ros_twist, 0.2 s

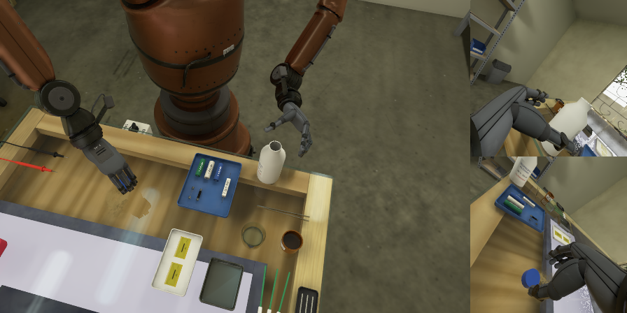R 461 -383 53, 0 0 -100, 97 26 0, 53, tips 13 6 105, 18 72 106, 3 73 105, -10 73 102. L 576 -8 78, 41 -91 0, -91 -41 0, 81, tips 13 10 103, 18 -89 104, 3 -89 105, -11 -90 102. Camera 871 -343 698, -43 28 -86, 51 86 3

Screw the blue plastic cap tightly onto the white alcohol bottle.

right_twist: {linear: {x: -0.002, y: -0.003, z: -0.008}, angular: {x: 0.00, y: 0.00, z: 0.00}}
right_gripper: {position: 0.054}
right_thumb: {thumb_x: 0.000, thumb_y: 0.000, thumb_z: 0.000}
right_index: {index_x: 0.000, index_y: 0.000, index_z: 0.000}
right_middle: {middle_x: 0.000, middle_y: 0.000, middle_z: 0.000}
right_ring: {ring_x: 0.000, ring_y: 0.000, ring_z: 0.000}
left_twist: {linear: {x: 0.013, y: -0.024, z: -0.002}, angular: {x: 0.00, y: 0.00, z: 0.00}}
left_gripper: {position: 0.081}
left_thumb: {thumb_x: 0.000, thumb_y: 0.000, thumb_z: 0.000}
left_index: {index_x: 0.000, index_y: 0.000, index_z: 0.000}
left_middle: {middle_x: 0.000, middle_y: 0.000, middle_z: 0.000}
left_ring: {ring_x: 0.000, ring_y: 0.000, ring_z: 0.000}
